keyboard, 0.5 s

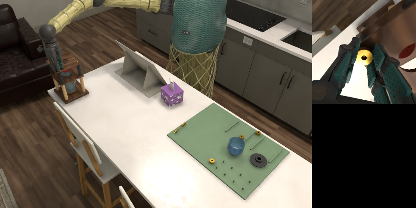R -599 959 1384, 0 100 0, 23 0 97, 24. Base. Camera 1250, 0 67 74, 100 -1 0

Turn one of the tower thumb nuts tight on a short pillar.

> e55 x24
